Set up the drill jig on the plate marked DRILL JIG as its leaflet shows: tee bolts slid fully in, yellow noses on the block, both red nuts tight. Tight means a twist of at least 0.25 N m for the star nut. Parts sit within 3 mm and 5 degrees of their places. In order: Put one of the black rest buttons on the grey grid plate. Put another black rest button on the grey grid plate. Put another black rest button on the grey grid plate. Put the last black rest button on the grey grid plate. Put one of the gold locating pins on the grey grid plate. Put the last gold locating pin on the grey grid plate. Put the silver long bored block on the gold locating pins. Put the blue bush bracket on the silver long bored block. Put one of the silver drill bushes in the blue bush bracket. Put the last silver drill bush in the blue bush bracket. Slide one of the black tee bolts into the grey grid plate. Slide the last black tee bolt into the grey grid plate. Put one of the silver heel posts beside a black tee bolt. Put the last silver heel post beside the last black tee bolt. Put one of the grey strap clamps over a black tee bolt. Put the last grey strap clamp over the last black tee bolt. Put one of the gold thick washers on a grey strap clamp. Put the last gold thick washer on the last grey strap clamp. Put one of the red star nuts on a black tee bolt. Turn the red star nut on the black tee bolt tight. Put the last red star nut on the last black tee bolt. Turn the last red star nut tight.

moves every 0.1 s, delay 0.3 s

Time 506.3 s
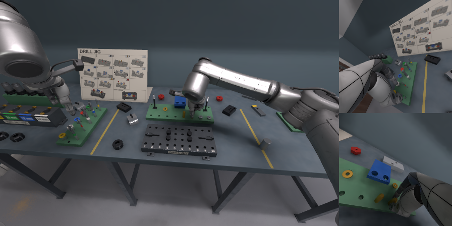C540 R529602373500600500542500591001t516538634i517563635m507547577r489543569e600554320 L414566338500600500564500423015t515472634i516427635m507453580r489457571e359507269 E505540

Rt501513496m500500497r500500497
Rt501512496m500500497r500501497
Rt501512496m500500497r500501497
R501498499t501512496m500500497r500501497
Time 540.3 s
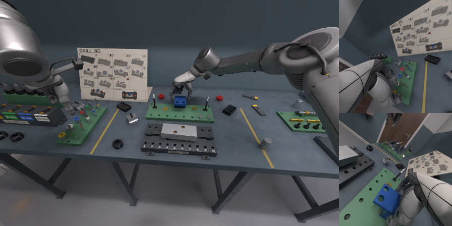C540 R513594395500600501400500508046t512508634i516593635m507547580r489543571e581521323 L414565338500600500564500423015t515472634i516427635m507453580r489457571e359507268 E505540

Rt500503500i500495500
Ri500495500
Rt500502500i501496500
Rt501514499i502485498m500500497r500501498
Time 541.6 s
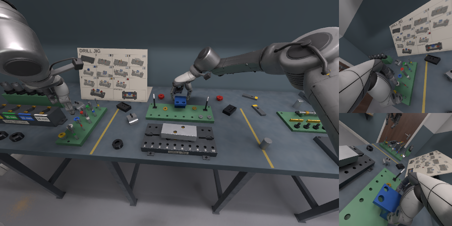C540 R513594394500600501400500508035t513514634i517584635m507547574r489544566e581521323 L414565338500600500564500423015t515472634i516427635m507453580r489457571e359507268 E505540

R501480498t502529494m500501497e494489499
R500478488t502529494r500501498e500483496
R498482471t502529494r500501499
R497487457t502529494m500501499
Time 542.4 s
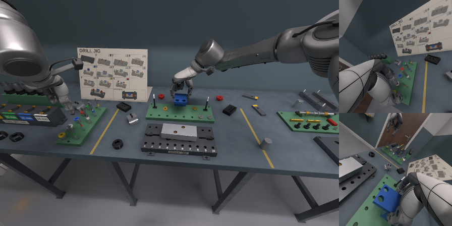C540 R513585385500600501400500508036t513514634i515584635m507548568r489546560e586510318 L414565338500600500564500423015t515472634i516427635m507453580r489457571e359507268 E505540

R496493447499499500500t502529494
R497499456t502529494
R499509472t502529495
R500512487t502529495
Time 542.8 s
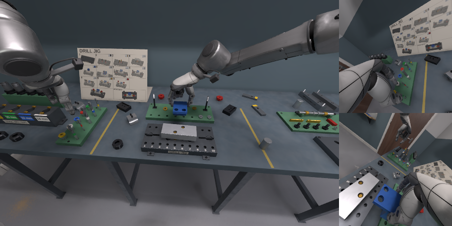C540 R511582360500600501400500508036t513514634i516584635m507549568r489546560e596497307 L414565338500600500564500423015t515472634i516427635m507453580r489457571e359507268 E505540

R501507495t502529494
Rt502529494
Rt502529494
Rt502529494
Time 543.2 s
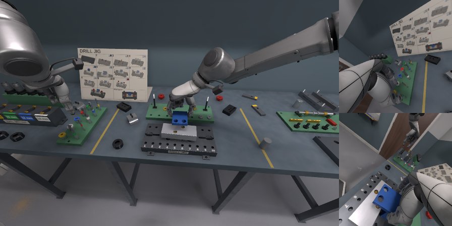C540 R510585350500600500400500508036t513514634i516584635m507549568r489546560e598496306 L414565338500600500564500423015t515472634i516427635m507453580r489457571e359507269 E505540

Rt502529494
Rt502529494
R501501498t502529494
R501503497500501500500t502529494
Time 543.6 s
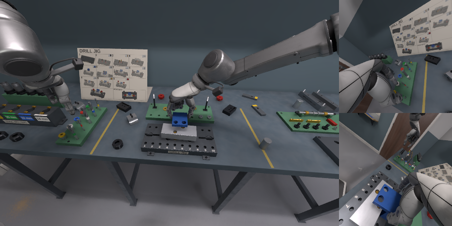C540 R510585350500600500400500507036t513514634i516584635m507549568r489546560e598496306 L414565338500600500564500423015t515472634i516427635m507453580r489457571e359507269 E505540

R501503497t502529494
R501502498t502529494
R501501499t502529494
R501500499t502529494
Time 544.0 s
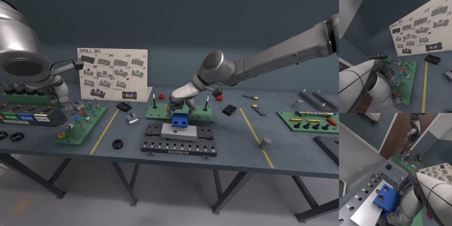C540 R510586350500600500400500508036t513514634i516584635m507549568r489546560e598497306 L414565338500600500564500423015t515472634i516427635m507453580r489457571e359507268 E505540

R501500499t502529494
R501501498t502529494
R501501499t502529494
R501501499t502529494
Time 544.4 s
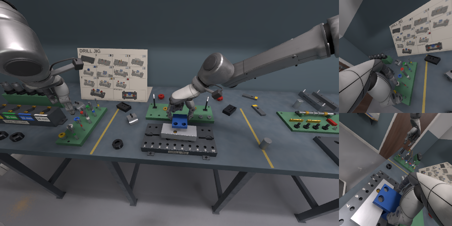C540 R510587349500600500400500508036t513514634i516584635m507549568r489546560e598497306 L414565338500600500564500423015t515472634i516427635m507453580r489457571e359507268 E505540

R501502499t501529494
R501503499t501529494
R501503499t501529494
R501503499t501529494
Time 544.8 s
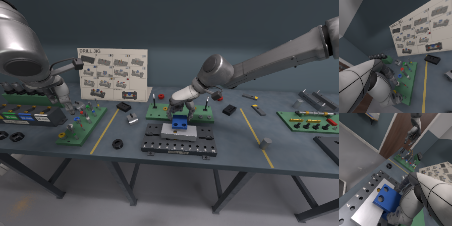C540 R510589350500600500400500508036t513514634i516584635m507549568r489546560e598498307 L414565338500600500564500423015t515472634i516427635m507453580r489457571e359507268 E505540

R501502499499500500500t501529494
Rt501529494
Rt501529494
Rt501529494
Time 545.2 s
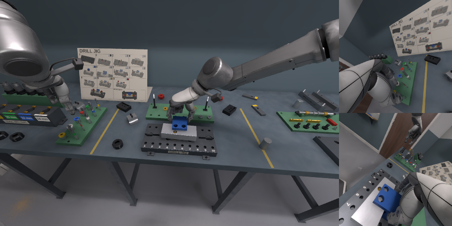C540 R510591350500600500400500508036t513514634i516584635m507549568r489546560e598499308 L414565338500600500564500423015t515472634i516427635m507453580r489457571e359507268 E505540

R501498499t501529494
Rt501529494
Rt501529494
Rt501529494
R501500499t501526495i503474494
Rt500512499i501488499
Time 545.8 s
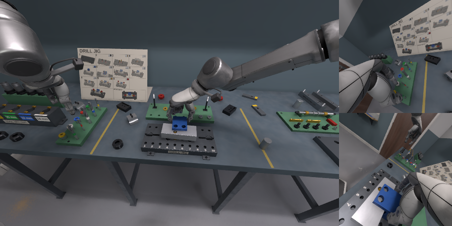C540 R510591350500600499400500508037t513514634i516584635m507549568r489546560e598500308 L414565338500600500564500423015t515472634i516427635m507453580r489457571e359507269 E505540

Rt500499500i499500500
Ri500501500
hold
Rt500499500i500501500
Ri500501500
Rt499495500i500506500m500499502r500499502
Ri500507500m500499506r500499505
Rt500498500i500505500r500499506
Rt500501500m500500507r500499506
Rm500500506r500499505
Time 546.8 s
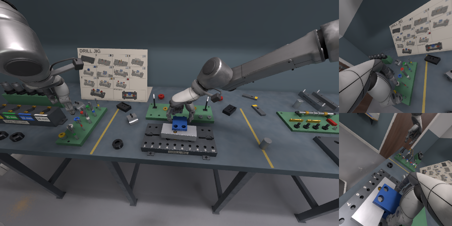C540 R510591350500600499400501508045t512508634i516591635m507548570r489545562e598500308 L414565338500600500564500423015t515472634i516427635m507453580r489457571e359507269 E505540

Rm500499506r500499505
hold
hold
R501493499
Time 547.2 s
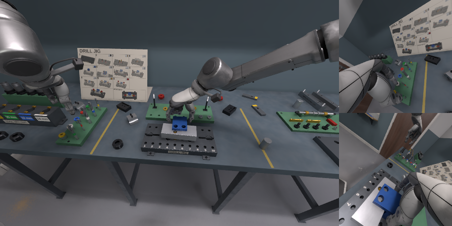C540 R510591350500600499400501508046t512509634i516593635m507548577r489544569e598500308 L414565338500600500564500423015t515472634i516427635m507453580r489457571e359507269 E505540

R501485499
R505479502501497501500
R512476507501493501500
R518476512500489500500
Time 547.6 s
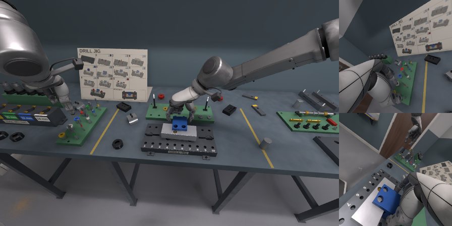C540 R510588350500600499400500508045t512509634i516593635m507547580r489544571e598498307 L414565338500600500564500423015t515472634i516427635m507453580r489457571e359507268 E505540

R520476515500486500500
R520476516500485500500
R520476515500485500500
R519478512500487500500
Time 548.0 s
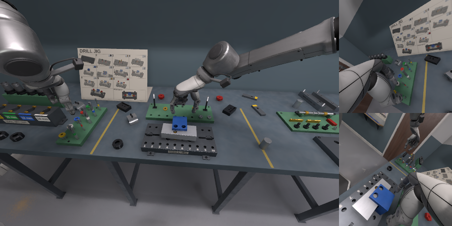C540 R515579354500600500400500496045t512509634i516593635m507547580r489544571e600498305 L414565338500600500564500423015t515472634i516427635m507453580r489457571e359507269 E505540

R516482510500490500500
R510489506
R504496502500498499500
hold
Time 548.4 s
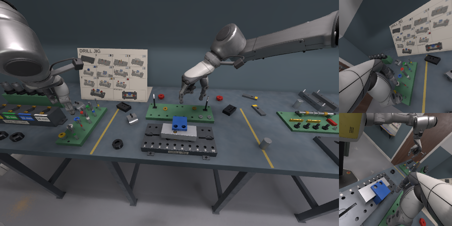C540 R523569360499600500403499475045t512509634i516593635m507547580r489544571e601500306 L414565338500600500564500423015t515472634i516427635m507453580r489457571e359507268 E505540

R501499499
hold
Rt500499500i500501500
Rt499494501i500507501
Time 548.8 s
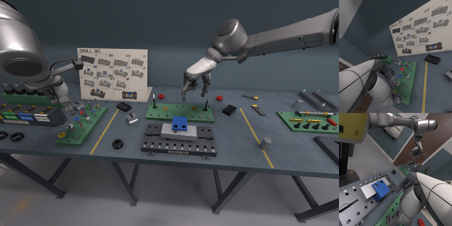C540 R524568361500600500404500473045t512509634i516593635m507547580r489544571e601499306 L414565338500600500564500423015t515472634i516427635m507453580r489457571e359507268 E505540

Rt498488500i500514500
Rt498484499i501514499
Rt498487498i500512498
Rt499492499
hold
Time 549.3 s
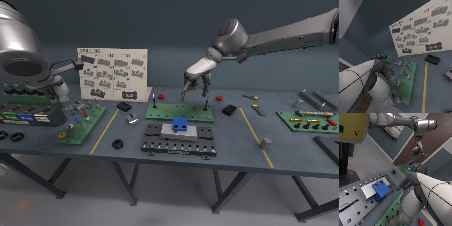C540 R524568361500600500404500473063t510498634i516606636m507547580r489544571e601499306 L414565338500600500564500423015t515472634i516427635m507453580r489457571e359507268 E505540

hold
R507511504500496501500t500503501i500499501
R514524509500492501500t501507501i500496502
R520535514499488501500t501509501i500493501
